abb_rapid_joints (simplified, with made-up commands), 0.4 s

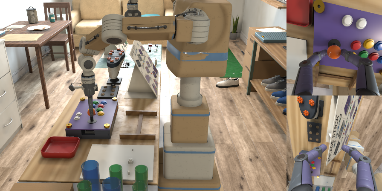R joints 141 48 -123 129 -75 30 -22, 302 -316 331, 0 0 -100, -99 -14 0, 38, tips 0 -27 146, 0 27 147. L joints 94 6 -127 67 -57 17 -102, 463 175 106, 0 1 -100, 23 -97 0, 29, tips 0 23 145, 0 -23 146. Torso joints 589. Base. Camera 157 1364 749, 5 -90 -43, -100 -5 -2
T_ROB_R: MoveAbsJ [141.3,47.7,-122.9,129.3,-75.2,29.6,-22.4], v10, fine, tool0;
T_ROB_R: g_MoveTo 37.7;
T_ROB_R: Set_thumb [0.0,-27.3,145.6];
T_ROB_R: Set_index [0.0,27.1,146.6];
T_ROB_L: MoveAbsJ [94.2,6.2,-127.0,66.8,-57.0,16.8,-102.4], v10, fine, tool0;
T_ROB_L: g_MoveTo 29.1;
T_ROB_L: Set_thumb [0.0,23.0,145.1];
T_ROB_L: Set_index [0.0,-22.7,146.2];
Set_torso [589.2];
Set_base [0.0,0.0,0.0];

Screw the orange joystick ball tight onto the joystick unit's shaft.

T_ROB_R: MoveAbsJ [141.3,47.7,-122.9,129.3,-75.1,29.5,-22.4], v10, fine, tool0;
T_ROB_R: Set_thumb [0.0,-27.2,145.9];
T_ROB_R: Set_index [0.0,26.7,146.8];
T_ROB_L: MoveAbsJ [95.9,5.3,-131.8,68.0,-52.6,19.4,-148.5], v50, fine, tool0;
T_ROB_L: g_MoveTo 14.0;
T_ROB_L: Set_thumb [0.0,17.3,143.5];
T_ROB_L: Set_index [0.0,-15.1,144.4];
Set_base [0.1,0.0,0.0];
